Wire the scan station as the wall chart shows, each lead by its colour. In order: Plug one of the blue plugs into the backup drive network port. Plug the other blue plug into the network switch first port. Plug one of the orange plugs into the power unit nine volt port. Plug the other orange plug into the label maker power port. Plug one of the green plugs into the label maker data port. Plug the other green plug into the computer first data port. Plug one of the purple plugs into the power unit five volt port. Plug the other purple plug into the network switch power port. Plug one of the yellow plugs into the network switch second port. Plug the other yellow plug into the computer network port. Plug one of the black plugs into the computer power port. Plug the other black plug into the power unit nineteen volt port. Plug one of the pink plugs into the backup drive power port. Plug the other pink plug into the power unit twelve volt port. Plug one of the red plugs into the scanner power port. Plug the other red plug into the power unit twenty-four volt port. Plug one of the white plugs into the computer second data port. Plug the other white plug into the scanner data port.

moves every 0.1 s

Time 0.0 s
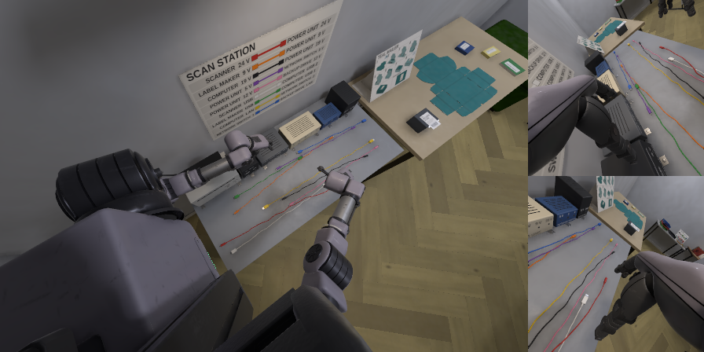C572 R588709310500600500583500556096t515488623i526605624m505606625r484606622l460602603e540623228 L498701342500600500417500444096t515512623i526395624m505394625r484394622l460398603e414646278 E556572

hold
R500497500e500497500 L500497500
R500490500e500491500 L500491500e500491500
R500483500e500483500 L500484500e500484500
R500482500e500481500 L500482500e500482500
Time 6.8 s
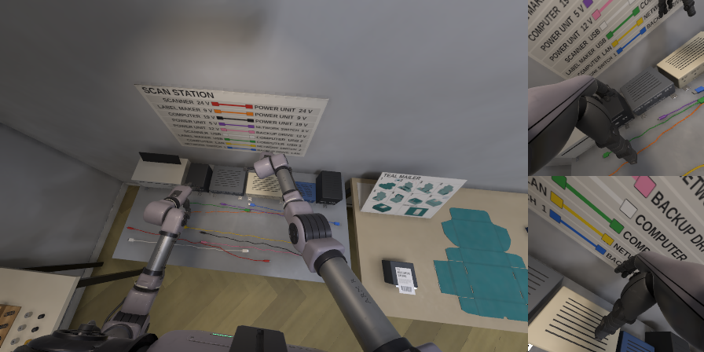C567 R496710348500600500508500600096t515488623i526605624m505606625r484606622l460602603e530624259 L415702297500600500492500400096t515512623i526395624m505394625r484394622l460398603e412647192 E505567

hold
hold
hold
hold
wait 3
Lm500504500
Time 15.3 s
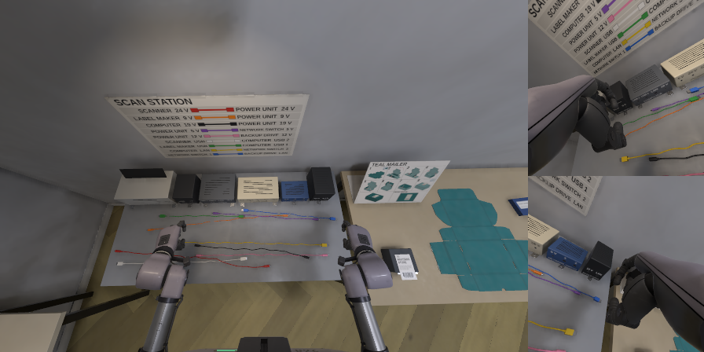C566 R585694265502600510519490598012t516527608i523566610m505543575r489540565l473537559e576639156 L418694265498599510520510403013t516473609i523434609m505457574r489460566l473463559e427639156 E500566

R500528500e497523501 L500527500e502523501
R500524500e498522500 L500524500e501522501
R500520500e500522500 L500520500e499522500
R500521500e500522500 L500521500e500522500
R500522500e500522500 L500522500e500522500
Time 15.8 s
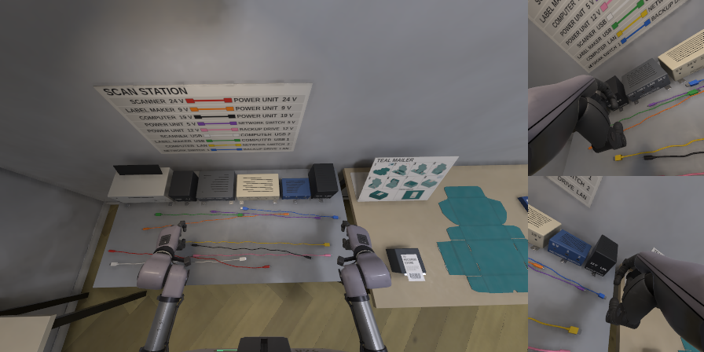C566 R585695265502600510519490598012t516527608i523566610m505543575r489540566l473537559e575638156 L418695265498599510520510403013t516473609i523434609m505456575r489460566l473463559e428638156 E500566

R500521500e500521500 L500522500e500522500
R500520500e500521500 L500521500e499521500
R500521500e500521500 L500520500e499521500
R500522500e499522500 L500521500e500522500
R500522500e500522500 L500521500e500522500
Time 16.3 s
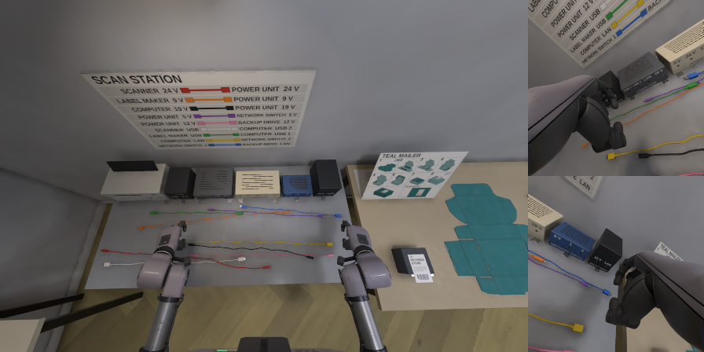C566 R585695265502600510519490598012t516527608i523566610m505543575r489540566l473537559e575638156 L418695265498599510520510403013t516473609i523434609m505456575r489460566l473463559e428638156 E500566

R500521500e500522500 L500521500e500522500
R500521500e500522499 L500521500e500522500
R500518500e501521499 L500519500e498521500
R500513500e502518499 L500514500e497518499
R500506500e501510499 Le498510499
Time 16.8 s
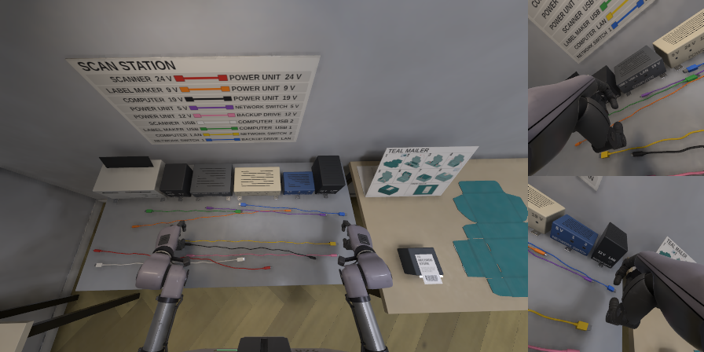C566 R585693265502600510519490598012t516527608i523566610m505543575r489540566l473537559e576638156 L418693265498599510520510402013t516473609i523434609m505456575r489460566l473463559e427638156 E500566

hold
hold
hold
L500501500
R501501500t500499500i500501500
R508504505500501498500
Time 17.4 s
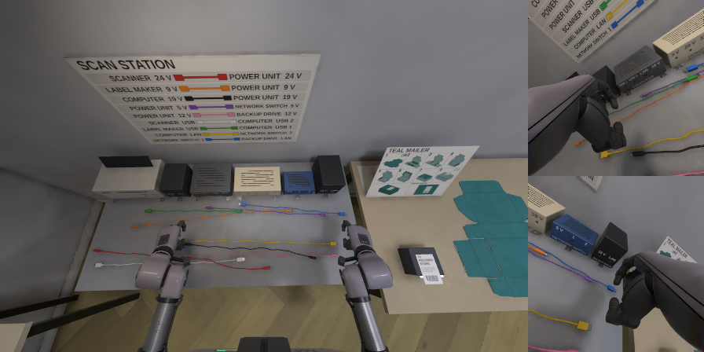C566 R585693265502600510519490598013t516527608i523566610m505543575r489540566l473537559e576639156 L418693265498599510520510403013t516473609i523434609m505456575r489460566l473463559e427639156 E500566

R516509512500503496500
R526514522499504492500
R533520529499505488500
R536526536498507482500
R534529540496509477500
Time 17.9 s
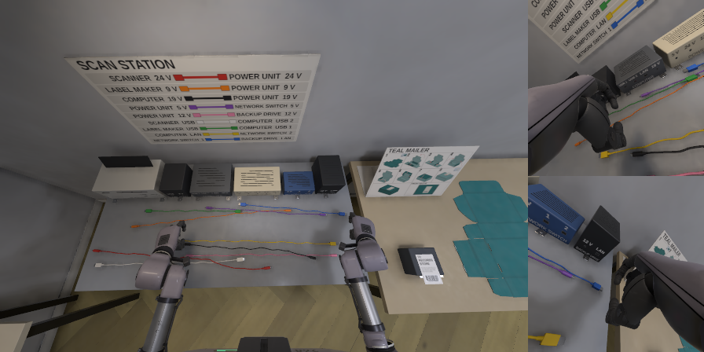C566 R599701276519598507525488596014t516526608i523567610m505543575r489540566l473537559e578645169 L418693265498599510520510403013t516473609i523434609m505456575r489460566l473463559e427639156 E500566

R522529540494509473500
R507526536493508471500
R497525529493507473500
R493525524494506477500
R494523516496504483500
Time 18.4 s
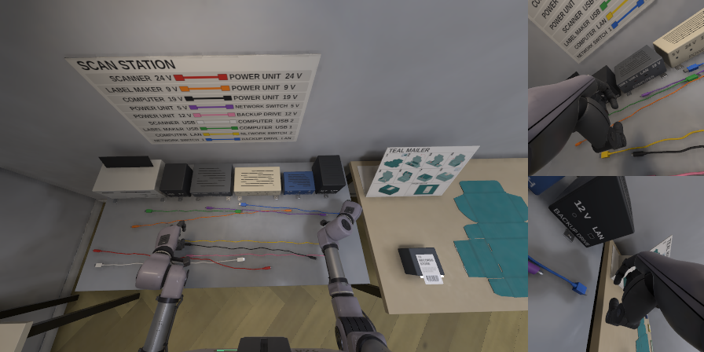C566 R606713291557582493532486594014t516526608i523567610m505543575r489540566l473537559e562654197 L418693265497599510520510403013t516473609i523434609m505456575r489460566l473463559e427639156 E500566

R496522510497503489500
R498515504499501495500
hold
hold
hold
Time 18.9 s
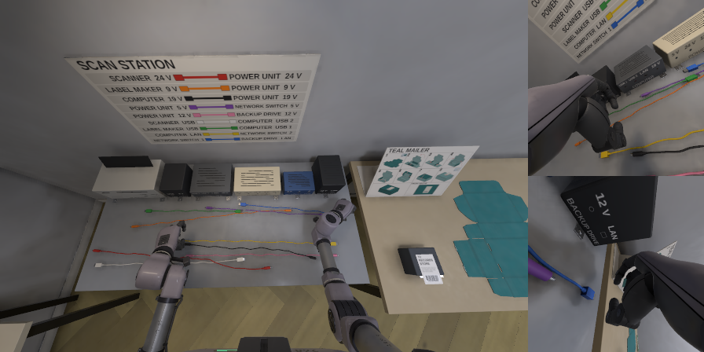C566 R605720295567573488533485593014t516526608i523567610m505543575r489540566l473537559e560655204 L418693265498599510520510403013t516473609i523434609m505456575r489460566l473463559e427639156 E500566

hold
R500509500499498500500
R499518500499495500500
R499523500500494500500
R499523500500495500500
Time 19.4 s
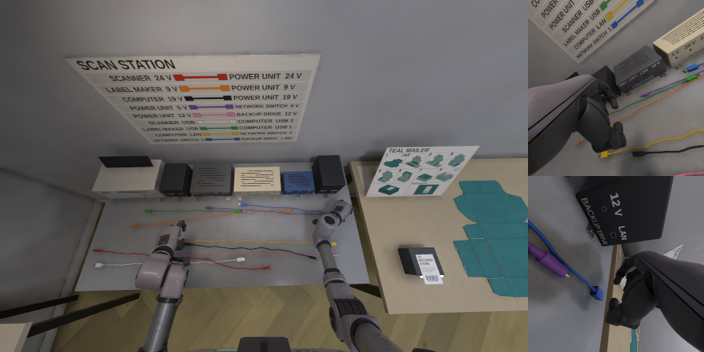C566 R604726295568573491528486595014t516526608i523567610m505543575r489540566l473537559e561655205 L418693265498599510520510403013t516473609i523434609m505456575r489460566l473463559e427639156 E500566

R499522500500496500500
R499518500
R500514499
R500510500500499501500
hold
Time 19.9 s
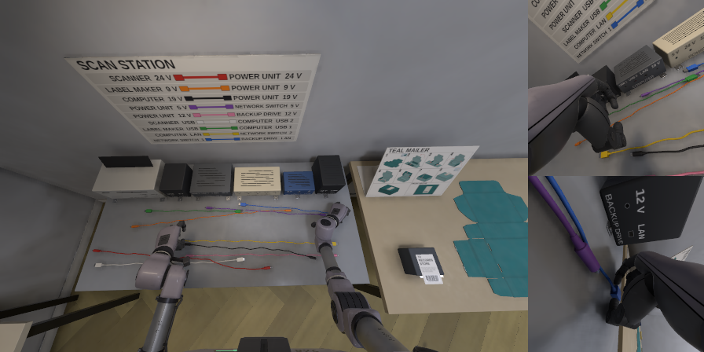C566 R604734295568573494525485596013t515526608i523566609m505543575r489540566l473537559e563654210 L418693265498599510520510403013t516473609i523434609m505456575r489460566l473463559e427639156 E500566

hold
Rt501500501
Rt501502501i500499501
Rt501505501i500496501
hold
Ri500495500
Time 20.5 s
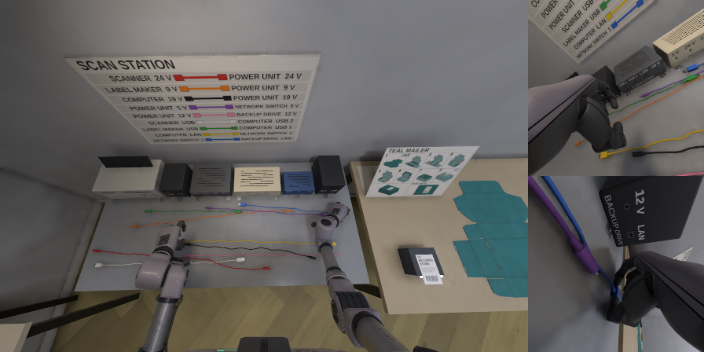C566 R604734296568573494524485596009t515529609i522564610m505543575r489540566l473537559e563654210 L418693265498599510520510403013t516473609i523434609m505456575r489460566l473463559e427639156 E500566

R499503497t500502500i499495500
Rt500502500i499495500
Rt500500499i500500501
Rt501507496i499492496m500500498r500500498
Rt503517491i499484490m500500497r500500497l500500498
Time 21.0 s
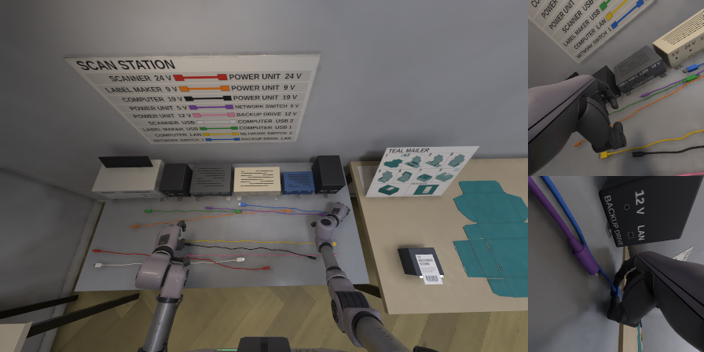C566 R604734296568573494524485596004t515532608i522560609m505543574r489540566l473537559e563654210 L418693265498599510520510403013t516473609i523434609m505456575r489460566l473463559e427639156 E500566

Rt504523487i498478485m500500497r500500497
Rm500500497r500500497l500500497
Rt504524487i498477485m500500497r500500497
Rm500500497r500500497l500500498
Ri498477484m500500497r500500497l500500498
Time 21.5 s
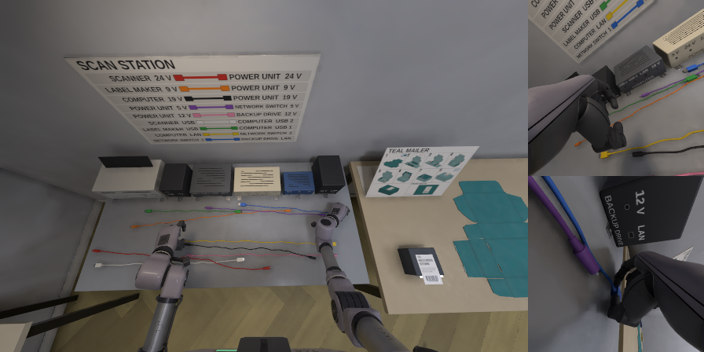C566 R604734296568573494524485596003t515533608i522559609m505544569r489540561l473537556e563654210 L418693265498599510520510403013t516473609i523434609m505456575r489460566l473463559e427639156 E500566

Rt504524486m500500497r500501497l500500498
R500501497
R499494497498500500500m500500497r500501498l500501498
R499484498496501500500
R499474501490503500500t504522487i498479484m500500497r500501498
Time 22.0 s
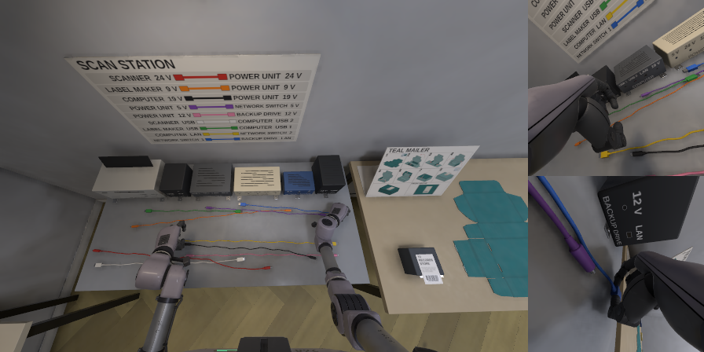C566 R604731295567573492525488596003t515533608i522559610m505544565r488542557l473538552e562654208 L418693265498600510520510403013t516473609i523434609m505456575r489460566l473463559e427639156 E500566

R499470504483504501500t504523487i498478484m500501498l500501499
R497474504476505502500t504524486i498477483r500501499
R496479503472504504500l500501499
R495485503471500506500l500501499
R495486504472495510500
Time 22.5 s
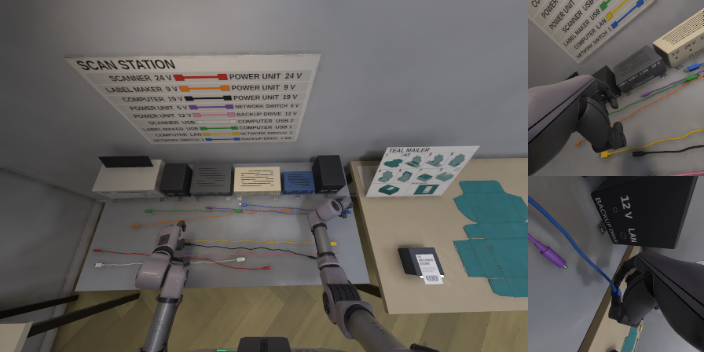C566 R603719295563568461529527592003t514533608i522559610m505545563r488543556l472539551e557653216 L418693265498599510520510403013t516473609i523434609m505456575r489460566l473463559e427639156 E500566

R495490503479487513500
R495492502488481516500
R496496499494478518500
R497497499497477519500
R498498500499476519500
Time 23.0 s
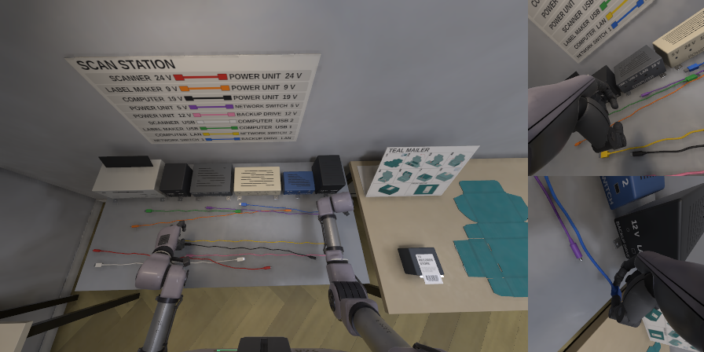C566 R600716296556575465488549586003t514533608i522559610m505545563r488543556l472540551e563653216 L418693265498599510520510403013t516473609i523434609m505456575r489460566l473463559e427639156 E500566

R498499501500476519500
R497500501500474517500
R497500503502473515500
R497500504505472513500
R497500505508473511500
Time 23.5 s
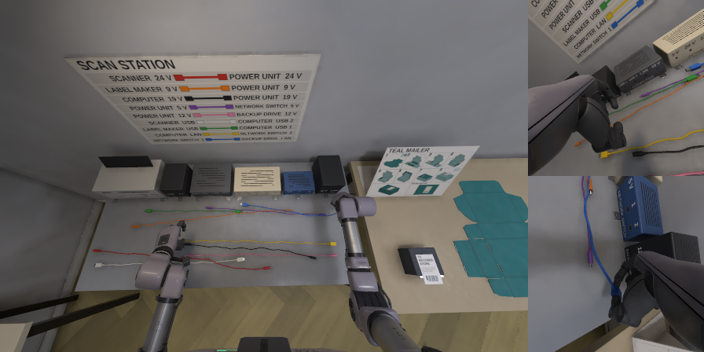C566 R598717298544589491438537569003t514533608i522559610m505545563r488543556l472540551e577652210 L418693265498599510520510402013t516473609i523434609m505456575r489460566l473463559e427639156 E500566

R497500506511473509500
R497500507513474508500
R498500508517475508500
R498500509519477508500
R498500509521479509500
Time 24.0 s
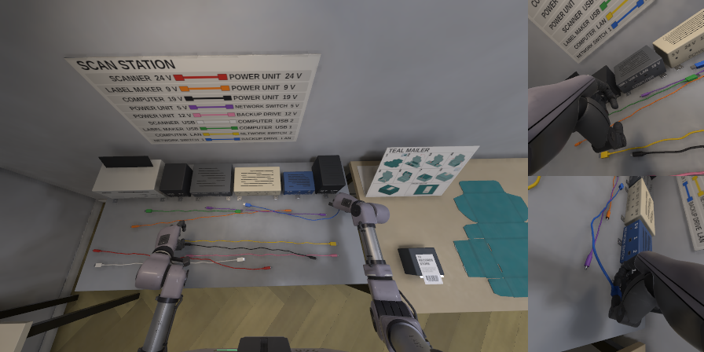C566 R595717303527591531409513540003t514533608i522559610m505545563r488543556l472540551e589648205 L418693265498599510520510402013t516473609i523434609m505456575r489460566l473463559e427639156 E500566

R498500509522482510500
R500501508521486510500
R501501507519489509500
R500500507515492507500
R500500505511495506500
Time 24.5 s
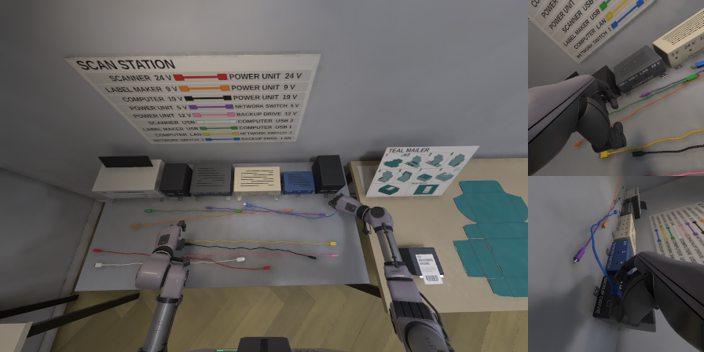C566 R593716309503577564402490517003t514533608i522559610m505545563r488543556l472540551e599644206 L418693265498599510520510403013t516473609i523434609m505456575r489460566l473463559e427639156 E500566

Rt506522487i498478483l500501500
R501500500502499501500t506518491i499482487m500501499r500501499l500501499
R501500500t505513494i499486491m500501498
Rt503510495i499488492m500501499
hold
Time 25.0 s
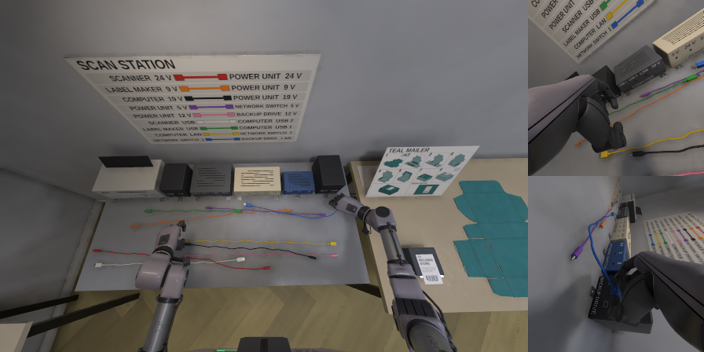C566 R593716310499574568402486514004t516533608i522559610m505546561r488544555l472541550e600643208 L418693265498599510520510403013t516473609i523434609m505456575r489460566l473463559e427639156 E500566

Rm500500501r500500501l500500501
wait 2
R500506501
R500513503499499500500
R499517506499498500500
R500518508499498499500t503512495i499488492r500499500
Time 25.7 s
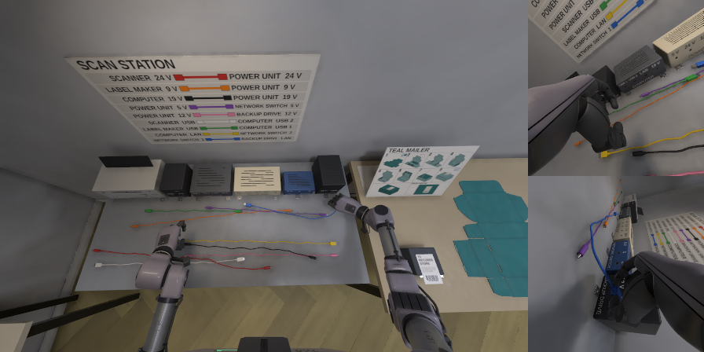C566 R593720311498574567402486513005t515532608i522558609m505546562r488544556l472541551e598644212 L418693265498599510520510403013t516473609i523434609m505456575r489460566l473463559e427639156 E500566

R500516508t502511496i499489493
R500512508499499499500
R499507508
R499504508
hold
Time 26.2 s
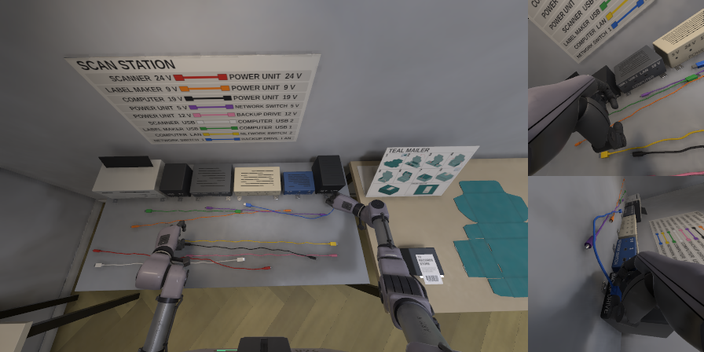C566 R593726315498575566402487512005t515532608i522558609m505546562r488543556l472541551e594644222 L418693265498599510520510403013t516473609i523434609m505456575r489460566l473463559e427639156 E500566

hold
hold
hold
hold
R501500500500499500500
R501500501
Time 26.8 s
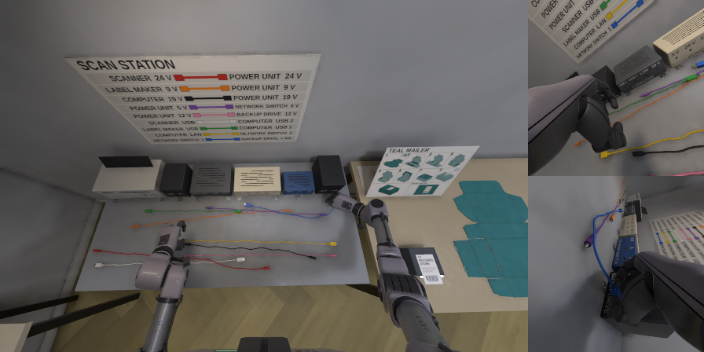C566 R593726315498575566401487512005t515532608i522558609m505546562r488543556l472541551e594644223 L418693265498599510520510403013t516473609i523434609m505456575r489460566l473463559e427639156 E500566

R501499505
R500499508
R500499508
R500499506
R501499505t503514494i499486491
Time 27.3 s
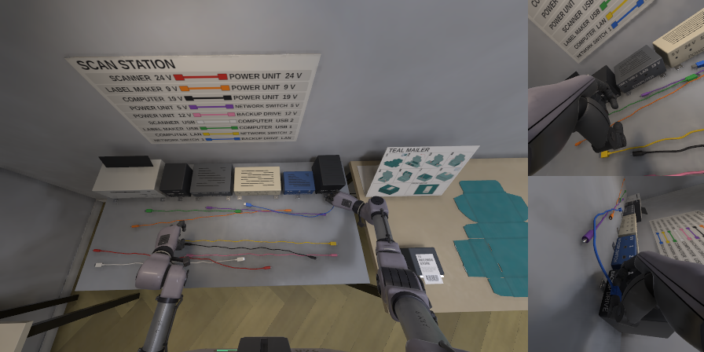C566 R593726317497575566401487511005t515532608i522558609m505546562r488543556l472541551e594643226 L418693265498599510520510403013t516473609i523434609m505456575r489460566l473463559e427639156 E500566

R501499506t503516493i499484489
R501498507t503519491i498482487
R501498507t503521490i498480486
Rt504523488i498479484
Rt504524487i498478483
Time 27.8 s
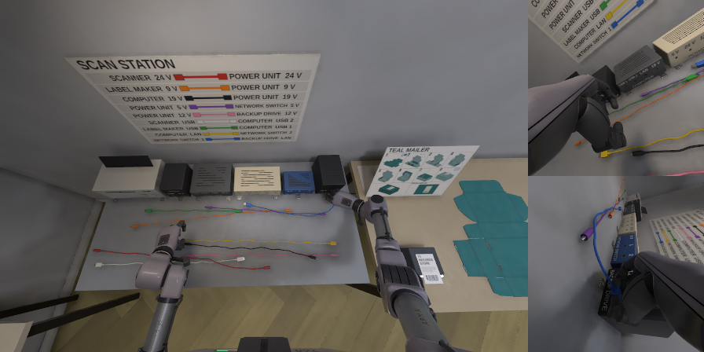C566 R593726319497575566401487511004t515532608i522558609m505546562r488543556l472541551e593642228 L418693265498600510520510403013t516473609i523434609m505456575r489460566l473463559e427639156 E500566

hold
hold
hold
hold
hold
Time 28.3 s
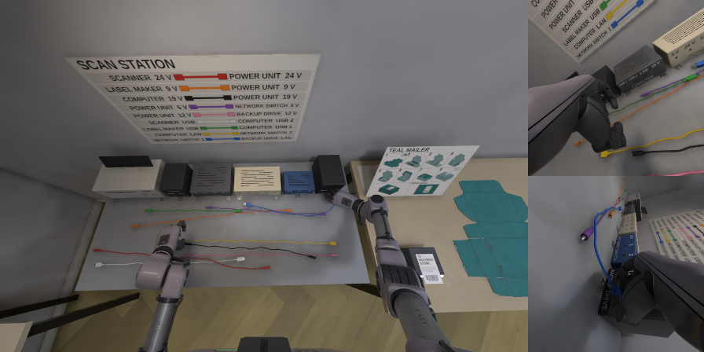C566 R593726319497575566401487511004t515533608i522558609m505546562r488543556l472541551e593642228 L418693265498600510520510402013t516473609i523434609m505456575r489460566l473463559e427639156 E500566

hold
hold
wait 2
R500498506503500500500
R500497509505500500500
R500496511506500500500
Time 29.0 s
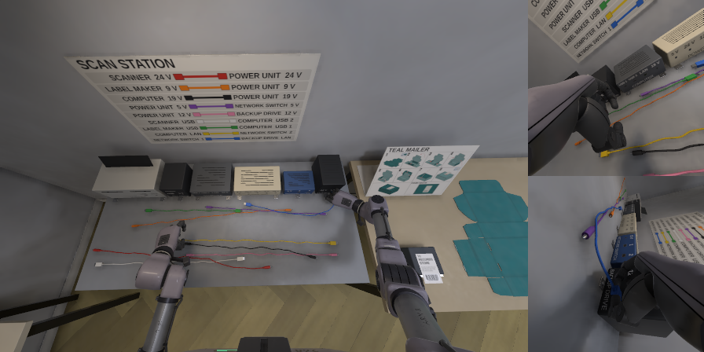C566 R593726319497573569401487510004t515533608i522558608m505546562r488543556l472541551e593642229 L418693264498600510520510402013t516473609i523434609m505456575r489460566l473463559e427639156 E500566

R501496514507501500500
R501495516508501500500
R501494517507500500500
R501494513505500500500t504524486i498478485
hold
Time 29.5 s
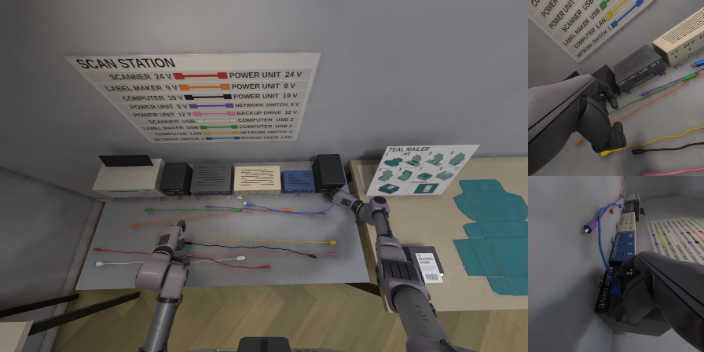C566 R593726321497567574401486509004t515533608i522558608m505546562r488543556l472541551e593641232 L418693264498600509520510402013t516473609i523434609m505456575r489460566l473463559e427639156 E500566

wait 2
R501496510
R500497506
R500498502
R500499499t503519490i499483489
Rt501507497i500494497
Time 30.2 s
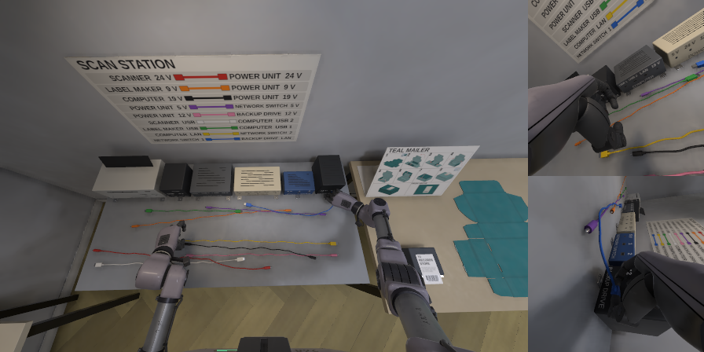C566 R593726320498566575401486509004t515533608i522558609m505546562r488543556l472541551e594642229 L418693265498600510520510403013t516473609i523434609m505456575r489460566l473463559e427639156 E500566

R500500501t500500499i500500499
Rt500499500
Rt500499500i500501500
Rt500499500
R500499500t500498500i500502500
R500492497
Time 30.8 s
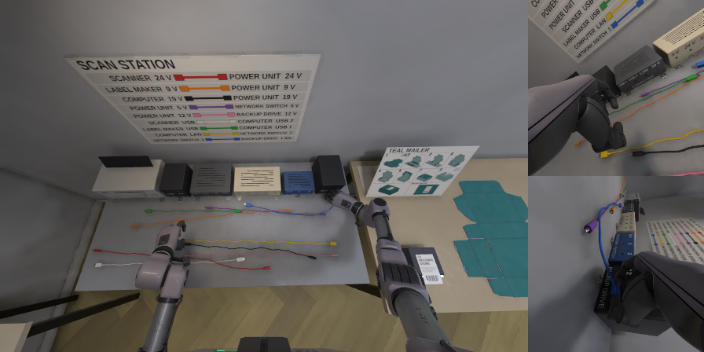C566 R593725320497566575401486509008t515530608i522561609m505546562r488543556l472541551e594642229 L418693265498599510520510403013t516473609i523434609m505456575r489460566l473463559e427639156 E500566

R501483493
R501475483i500501500m500499503r500499502l500499502
R501470477t501500500m500498507r500498506l501498505
R500473475i500501500m500498507r500497507l501497505
R500481480m500499507r500498506l500498505
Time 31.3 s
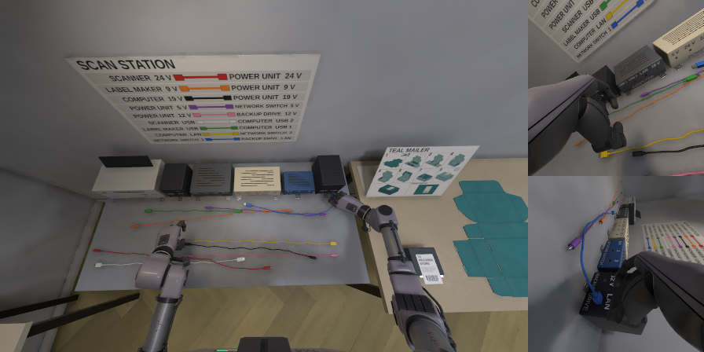C566 R593714312498566575401486509008t515529608i522562609m505544568r489541561l473538555e601642208 L418693265498600510520510402013t516473609i523434609m505456575r489460566l473463559e427639156 E500566

R499491490m500500505r500500504l500499504
R500497497i500501501m500500504r500500503
hold
Rr500500501
hold
hold
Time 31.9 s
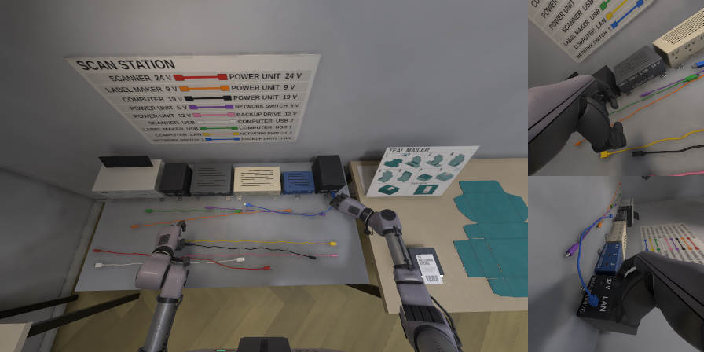C566 R593711309498566575401486509009t516529608i522563610m505543574r489540566l473537559e603641204 L418693265498599510520510403013t516473609i523434609m505456575r489460566l473463559e427639156 E500566

R500500495
R500500491
R500500488
R500500491
R500500495
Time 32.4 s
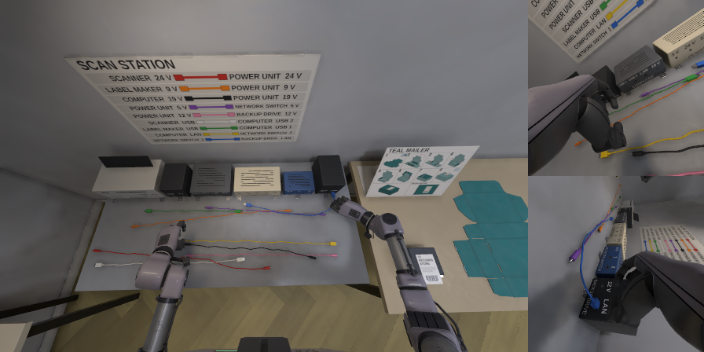C566 R593711306498566575401486509009t516529608i522563610m505543574r489540566l473537559e604641201 L418693265498599510520510403013t516473609i523434609m505456575r489460566l473463559e427639156 E500566

hold
hold
hold
B500498500
B500490500
B501479500
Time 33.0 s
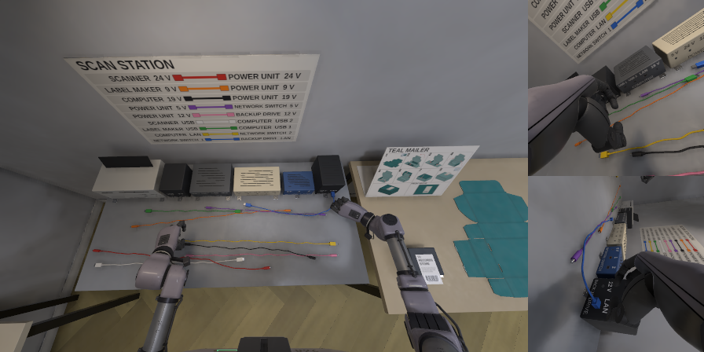C566 R593711305497566575402485509009t516529608i522563610m505543574r489540566l473537559e605640200 L417693265498599510520510403013t516473609i523434609m505456575r489460566l473463559e427639156 E500566

B501467500
B502456500
B502447500
B503440500
B503436500
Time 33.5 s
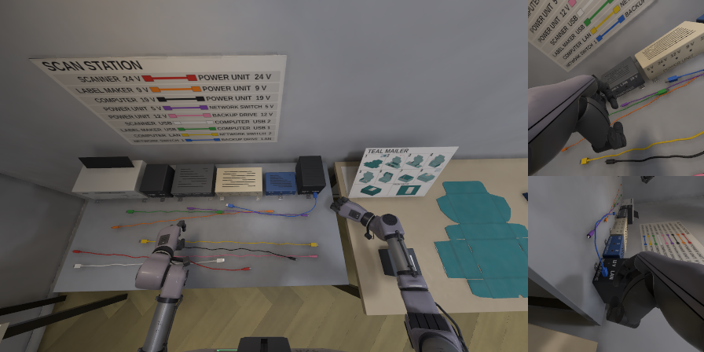C566 R593711305498566575401486509009t516529608i522563610m505543574r489540566l473537559e601640200 L418693265498600510520510402013t516473609i523434609m505456575r489460566l473463559e424639155 E500566

B503432500
B502429500
B502430500
B503431500
B503435500
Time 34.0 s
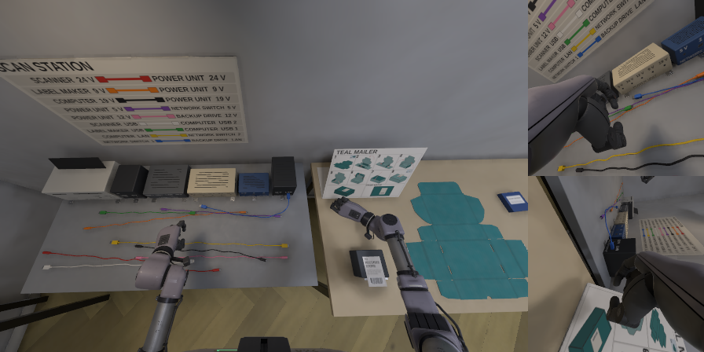C566 R593711305498566575401486509009t516529608i522563610m505543574r489540566l473537559e601640200 L418693265498599510520510403013t516473609i523434609m505456575r489460566l473463559e423639155 E500566

B503440500
B502449500
B501457500
B501469500
B501480500
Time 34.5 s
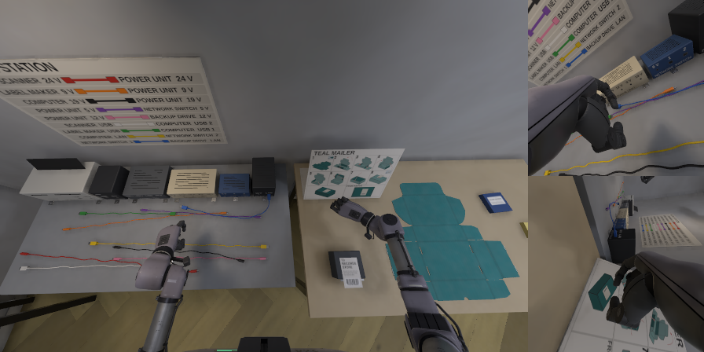C566 R594711305498566575401486509009t516529608i522563610m505543574r489540566l473537559e603640200 L418693265498600510520510403013t516473609i523434609m505456575r489460566l473463559e426639156 E500566

B501491500
hold
hold
hold
hold
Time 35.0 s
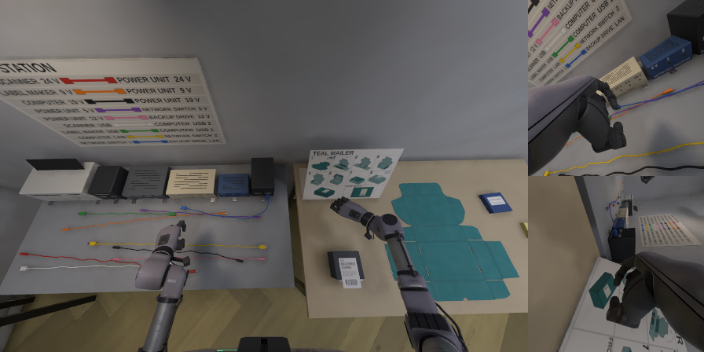C566 R593711305498566575401486509009t516529608i522563610m505543574r489540566l473537559e605640200 L418693265498599510520510403013t516473609i523434609m505456575r489460566l473463559e427639156 E500566

hold
hold
R499498497495502499500t500499501i500501500 L492504506500501504500
R498496493490505498500t500497501i500503500 L483508513499502508500
R496494489485508497500t500498500 L474514522498503513500
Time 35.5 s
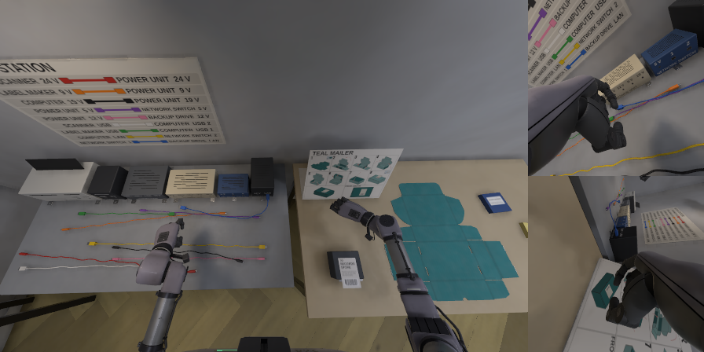C566 R593711303502572569402488515011t516528609i523565610m505543574r489540566l473537559e604640198 L413695268491599509517510402013t516473609i523434609m505456575r489460566l473463559e425640158 E500566

R495493487481511498500 L468518527498504517500
R495490484478515499500 L464523534499506521500
R495489483478518500500 L464525539500506524500
R495489480478521502500 L471528543500506527500
R496489481480523504500 L483530544501506528500
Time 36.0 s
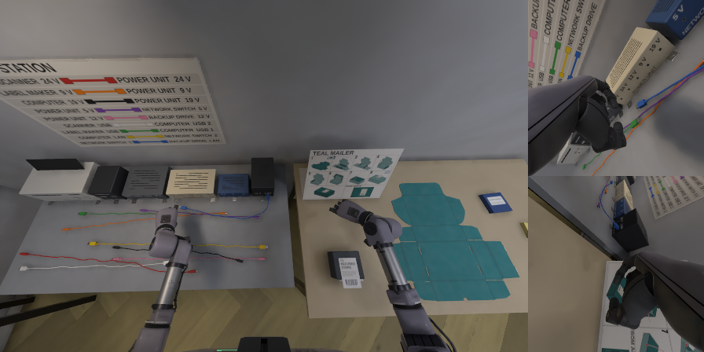C566 R591706293516592535410499545012t516527608i523566610m505543574r489540566l473537559e600642190 L395707287454588510503513401013t516473609i523434609m505456575r489460566l473463559e425649177 E500566

R496490480482525506500 L496531540501506525500
R496490479484526508500 L503531533502505520500
R495490479488526509500 L504527520501504512500
R496490479490527509500 L503523510501503506500
R495490479493528509500 L502514503
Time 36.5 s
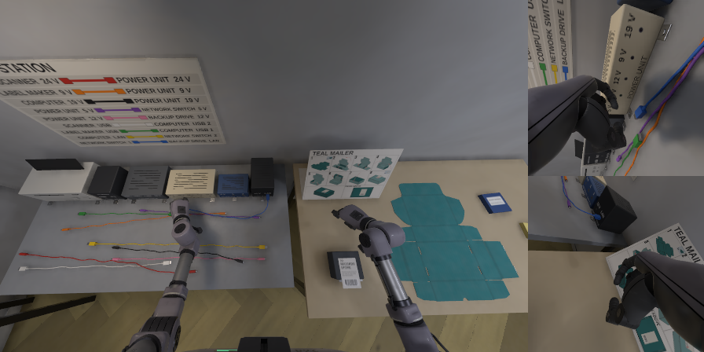C566 R589701281511599506440502580012t516527608i523566610m505543574r489540566l473537559e599641182 L394720299434573515493514401013t516473609i523434609m505456575r489460566l473463559e431653195 E500566

R495490479496529509500
R496490479499530508500 L500501500500500500500
R496491479501530507500
R496491480503529505500 L500500500
R495491481504529504500
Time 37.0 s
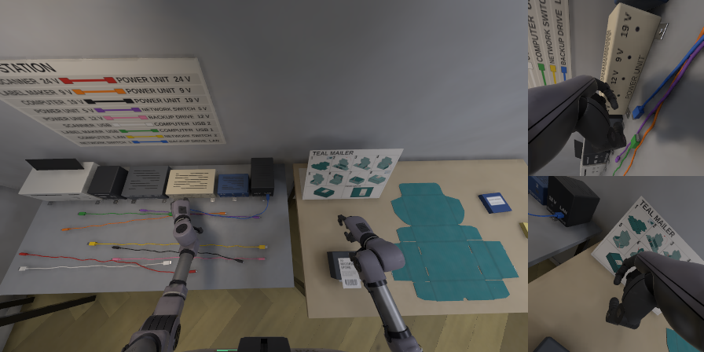C566 R586696272501600503483497598012t516527608i523566610m505543574r489540566l473537559e593638166 L394720299434573515493514401013t516473609i523434609m505456575r489460566l473463559e431653196 E500566

R496493483505526502500
R496494486505522501500
R497496490503516499500
R499497493502511499500
R500498497501506499500
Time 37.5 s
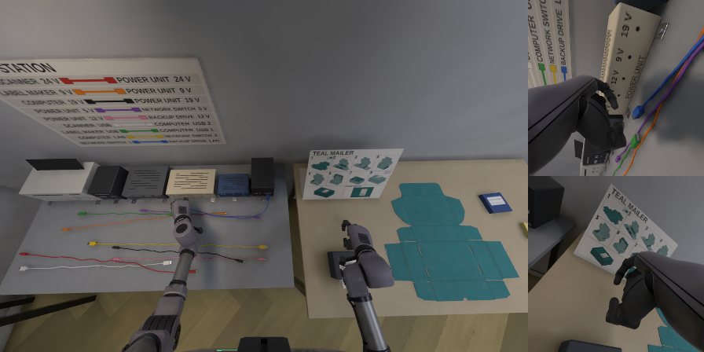C566 R585693265502600509518491598012t516527608i523566610m505543574r489540566l473537559e577639156 L394720299434573515493515401013t516473609i523434609m505456575r489460566l473463559e431653196 E500566

hold
R500500500
hold
L500501501t500498500i500501501
L500508504t500497499i500501500
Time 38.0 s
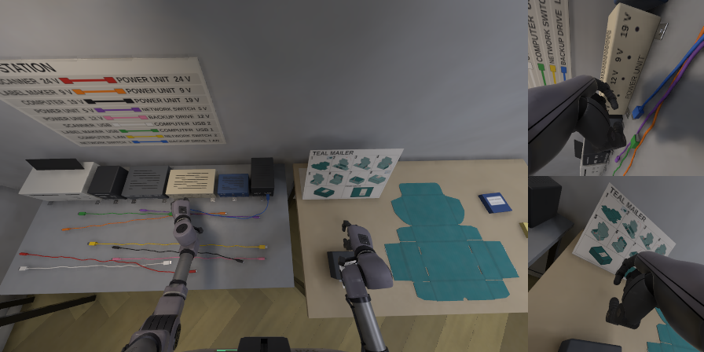C566 R585693265502600510519490598012t516527608i523566610m505543574r489540566l473537559e576639156 L395721300434573515493514401012t516472609i523434610m505456575r489460566l473463559e431653196 E500566

L499515507500501500500t501492497i500506497m500500498r500500498l500499499
L499521508t500500499i500501500m500500499r500500499l500500501
L498523508t500497499i499505499m500500498r500500499l500500499
L500522506t499503502i500498502m500500501r500500501l500500501
L500518503
